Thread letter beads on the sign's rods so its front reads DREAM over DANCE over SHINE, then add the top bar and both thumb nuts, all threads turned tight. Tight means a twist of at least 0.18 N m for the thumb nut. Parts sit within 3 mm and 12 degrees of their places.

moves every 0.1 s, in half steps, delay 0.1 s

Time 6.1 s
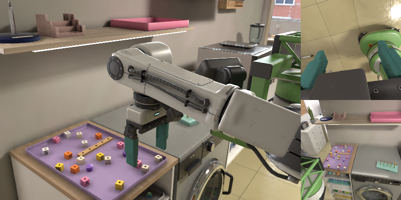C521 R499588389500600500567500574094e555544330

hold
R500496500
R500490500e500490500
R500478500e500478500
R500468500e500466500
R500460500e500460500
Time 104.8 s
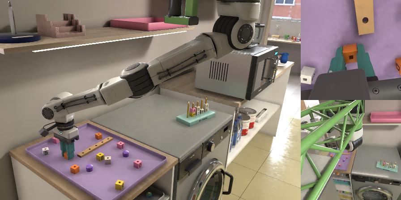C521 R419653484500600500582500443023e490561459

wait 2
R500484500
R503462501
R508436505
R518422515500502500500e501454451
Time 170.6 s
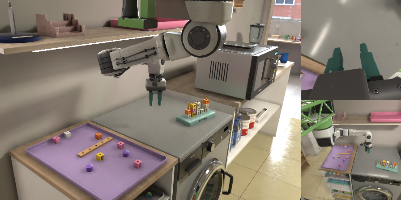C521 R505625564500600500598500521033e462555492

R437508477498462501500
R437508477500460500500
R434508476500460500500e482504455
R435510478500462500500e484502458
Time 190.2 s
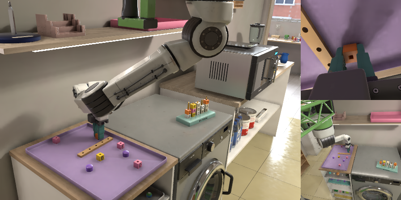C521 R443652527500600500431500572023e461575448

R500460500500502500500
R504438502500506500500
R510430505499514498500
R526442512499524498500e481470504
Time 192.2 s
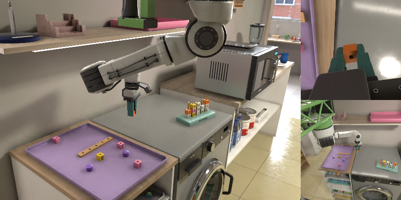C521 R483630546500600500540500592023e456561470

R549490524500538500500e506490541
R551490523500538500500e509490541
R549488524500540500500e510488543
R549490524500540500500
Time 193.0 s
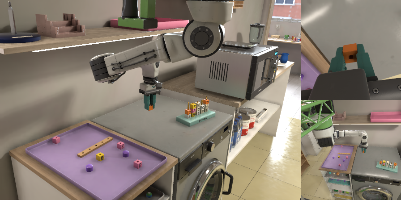C521 R505625557500600500586500551023e461557488

R551490523500540500500e519484547
R549490524500540500500
R549490524500540500500
R549490524500540500500
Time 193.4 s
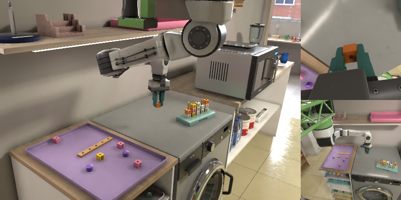C521 R514624562500600500596500528023e466555498

R549488524500540500500
R549490524502538499500
R551490523502538499500
R552490525500540500500e531484544
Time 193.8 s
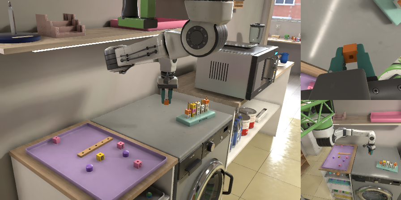C521 R525622567500600500600500499023e471553506

R550490526500540500500e532480546
R549492524500540500500
R549492524500540500500
R552494525500540500500
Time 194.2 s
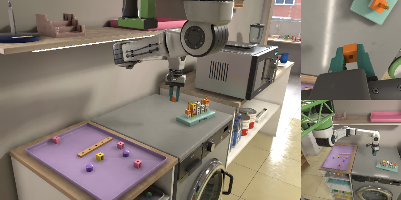C521 R536620572500600500595500470023e479550515

R552496525500540500500
R551496523502540499500
R549496524502538499500
R547498523500538500500
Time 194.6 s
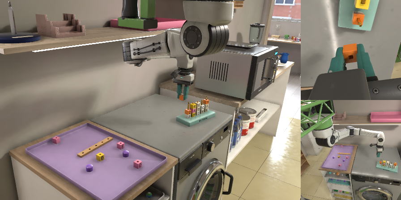C521 R546619577500600500582500443023e487549523

R546500522500536500500e542488531
R535500516500528500500
R523498512502518499500
R513498506502508499500
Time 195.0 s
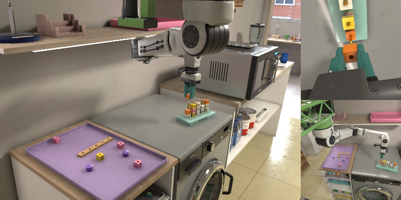C521 R555619581500600500567500426023e494547527

hold
hold
hold
hold
R492506495498500501500
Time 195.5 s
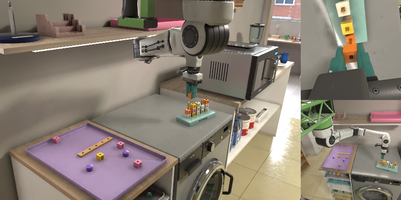C521 R556619582500600500566500424023e495547528

R486512492
R486516492498500501500
R492516495
R496518498
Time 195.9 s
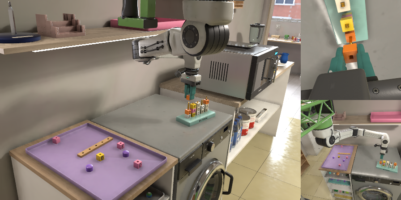C521 R554621581500600499565500424023e493549526

R497520499
R500524500
R502526499
R502528499
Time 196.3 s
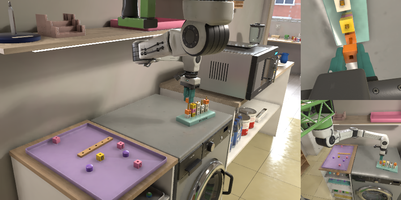C521 R553626581500600499565500424023e494552526

R500526500
R500528500
R500526500
R500522500
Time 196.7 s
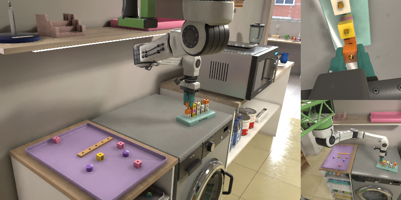C521 R553633581500600499565499424023e496555526

R500518500500500500510
hold
hold
hold
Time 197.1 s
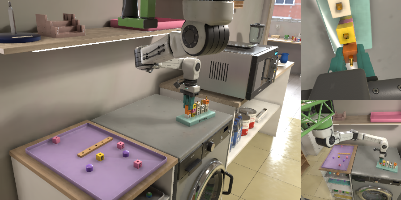C521 R553635581500600499565499424029e496556525

hold
hold
R500482500e493482504
R499462498
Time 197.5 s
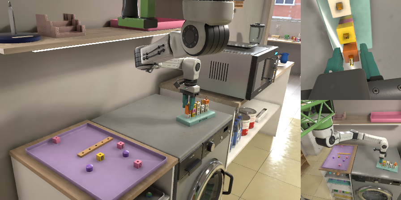C521 R553634581500600499565500424033e496555526

R492436495
R480426491500498500500
R447444478500496500500
R416478464500494500500e423484450
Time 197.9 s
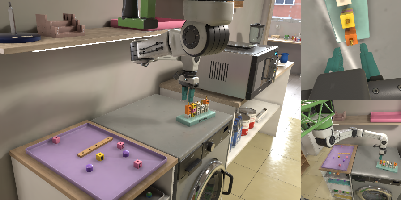C521 R548621578499600499566500425033e488549523

R398500459500492500500
R397508457500492500500
R397512457500492500500
R397514457498492501500e435500427
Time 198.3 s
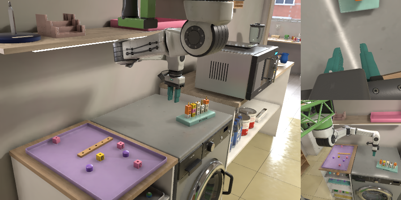C521 R526622570500600500571500429033e472549509

R397514457498492501500e442498427
R397512457500492500500e446494425
R397512457500492500500
R397512457500492500500
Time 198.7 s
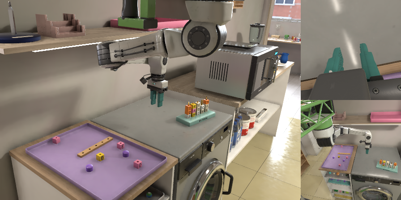C521 R504625560499600500575500434033e461548493

R400514458500492500500
R398514459500490500500e468496428
R397514457500492500500
R397512457500492500500
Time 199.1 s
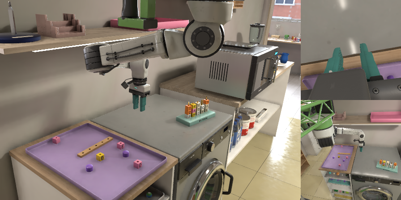C521 R483628551500600500579500438033e454548477

R397512457500492500500
R398512459500492500500e486496441
R397514457500492500500e489496446
R397514457498492501500e492498451
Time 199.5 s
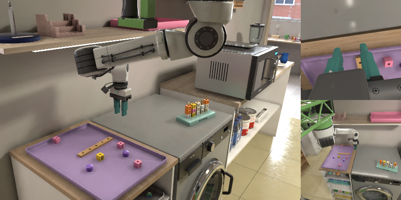C521 R461631542500600500582500443033e450548464

R397514457498492501500e495502456
R398512459500490500500e496502463
R398512459501490502500e498504466
R398514459501492502500e501506474
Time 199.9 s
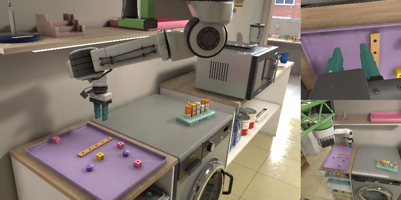C521 R439634533500600500586500449033e450549456

R397514457500492500500e501508483
R397512457500492500500e501506490
R397512457501492502500e501508497
R398512459501492502500e502508508
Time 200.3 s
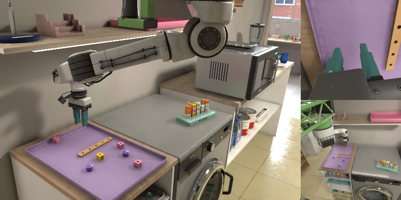C521 R417637524500600500589500453033e450550454

R404512460500492500500e506510517
R410512463500494500500e508510528
R431510471501494502500
R454506481
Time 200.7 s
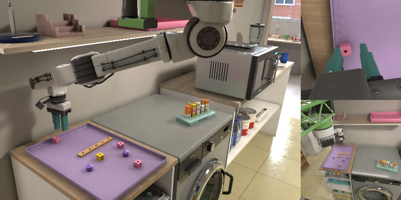C521 R399639516501600500591499458033e451553459

R479502492
hold
hold
hold
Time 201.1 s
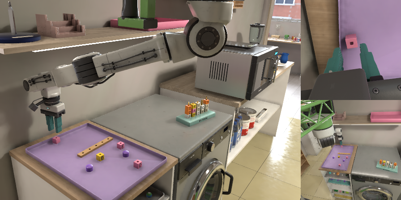C521 R396640515500600501591500458033e451553460

R500510500
R499522498500502500500
R502534499500504500500
R502538499498504501500
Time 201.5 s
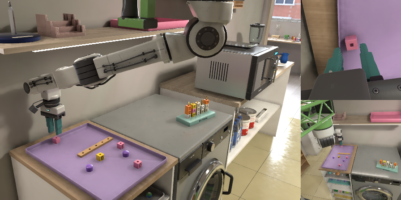C521 R396644515500600501590500457033e452555462

R503534501
R500524500
R500512500
hold
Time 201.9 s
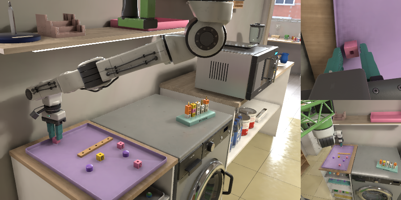C521 R396649515500600500590500456033e454559466

hold
R500498500500500500481
hold
hold
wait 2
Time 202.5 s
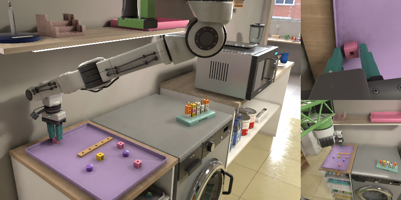C521 R396649515500600500590500456025e454559466

hold
hold
hold
R502482499
R502460499
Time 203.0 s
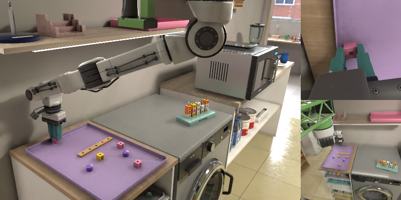C521 R396649515500600500590500456023e454558465

R507434503500494500500
R521422511502486499500e478452455
R549438524502476499500
R576464533499466498500
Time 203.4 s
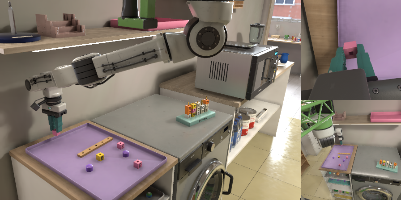C521 R399635517499600500593501463023e450550455

R590482541499462498500
R590484541499460498500
R593486542499460498500e498494501
R594488544500460500500e497488507
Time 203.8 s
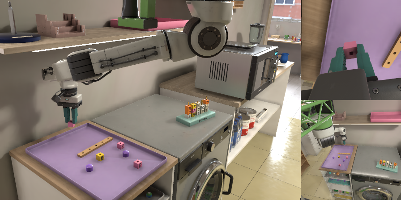C521 R418631525500600500599500490023e449548453

R591488543502460499500
R591488543501460497500
R591486543499460498500
R593488542500460500500e502498531
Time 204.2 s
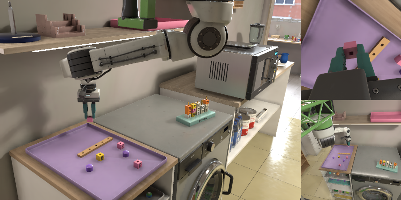C521 R437629534500600500598500519023e449548456

R593488542500460500500
R590488541500458500500
R590488541500458500500
R591488543500460500500e509504546
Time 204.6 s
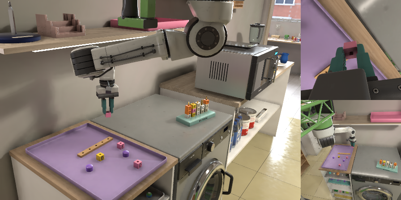C521 R456626543499600500588501547023e451549464

R591486543499460498500e511502554
R591486543501460497500e515506556
R590486541502460499500
R590488541500460500500
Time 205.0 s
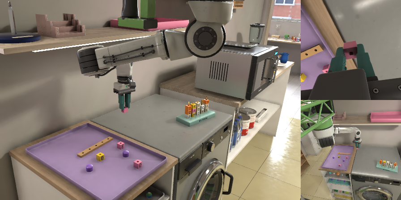C521 R476624552500600500571500570023e454550476

R591488543500460500500
R591488543500460500500e530508566
R590486541500460500500e533506566
R590488541500460500500e536504567
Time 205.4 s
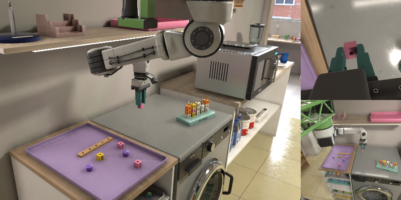C521 R495621561500600500548500588023e460552489

R593488542500460500500
R591486543500460500500
R590488541502460499500
R590488541502460499500e553502564
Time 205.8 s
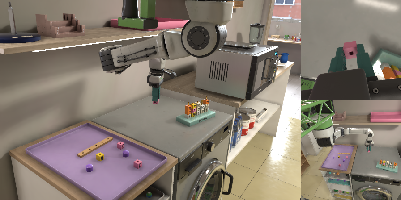C521 R514619570500600500520500598023e470554504

R591488543500460500500
R593488542500460500500
R593490542502460499500
R590492541503460501500e570498558
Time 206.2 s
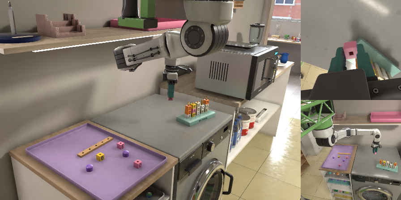C521 R533616579500600500491500600023e483554517

R591496543501462502500e575492558
R591496543500462500500e579494553
R591498543502460499500e583498548
R590498541502460499500e587498543
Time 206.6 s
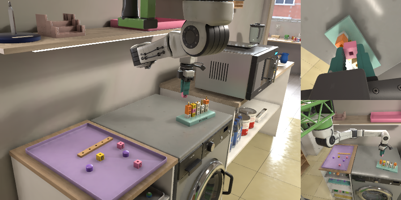C521 R553616588500600499463500593023e500553528

R589500540502462499500e589496540
R581500538502466499500e583490534
R561498528501472502500
R542498519501482502500
